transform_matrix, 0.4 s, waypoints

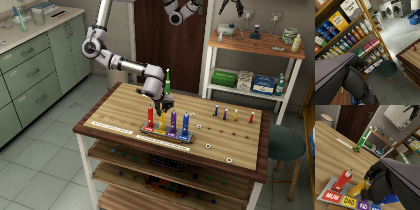R 327 -381 146, 1 -1 -100, 21 98 -1, 25, tips 15 27 124, 22 67 125, 5 66 126, -11 40 66, -27 38 60. L 520 278 461, 0 0 -100, -100 0 0, 96, tips 15 12 123, 26 -105 124, 5 -106 125, -16 -106 122, -40 -102 103. Base. Camera 679 -1402 953, -28 77 -58, 94 35 0
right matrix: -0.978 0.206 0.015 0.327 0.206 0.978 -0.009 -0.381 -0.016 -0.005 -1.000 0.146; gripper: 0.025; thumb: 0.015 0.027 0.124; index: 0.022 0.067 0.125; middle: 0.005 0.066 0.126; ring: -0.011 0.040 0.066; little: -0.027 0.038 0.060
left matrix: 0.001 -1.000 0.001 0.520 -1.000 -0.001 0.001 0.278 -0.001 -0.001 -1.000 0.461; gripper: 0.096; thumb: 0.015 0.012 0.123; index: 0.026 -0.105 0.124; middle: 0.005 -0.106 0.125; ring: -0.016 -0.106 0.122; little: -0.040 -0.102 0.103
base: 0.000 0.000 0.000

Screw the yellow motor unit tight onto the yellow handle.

right matrix: -0.998 0.055 0.005 0.326 0.055 0.998 0.006 -0.380 -0.005 0.007 -1.000 0.147; gripper: 0.006; thumb: 0.016 0.035 0.123; index: 0.022 0.063 0.125; middle: 0.005 0.061 0.124; ring: -0.011 0.041 0.065; little: -0.027 0.038 0.058
left matrix: 0.000 -1.000 0.000 0.520 -1.000 0.000 0.000 0.278 0.000 0.000 -1.000 0.461
